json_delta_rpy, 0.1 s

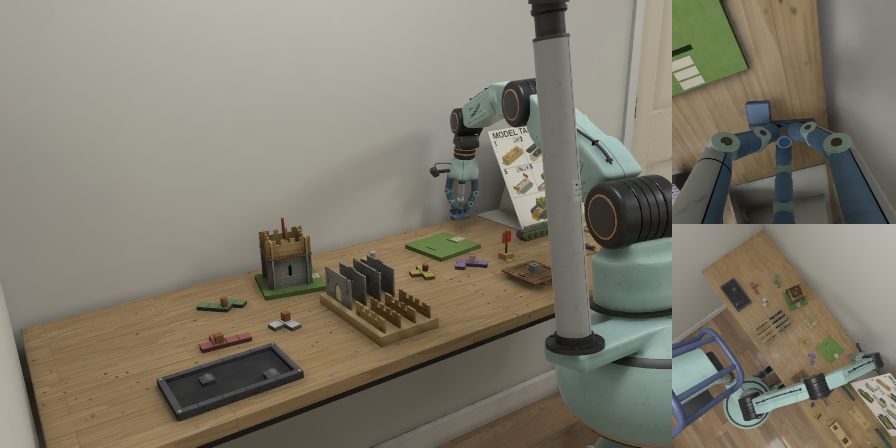R 647 -165 66, 10 0 -100, 76 -65 7, 11, tips 0 -14 147, 12 6 147, -11 6 148. Base. Camera -744 939 607, 85 -43 -31, -46 -88 -5

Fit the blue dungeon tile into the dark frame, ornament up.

{"arm": {"position": {"x": 0.2, "y": 0.0, "z": 15.5}, "grip": 0.00}}
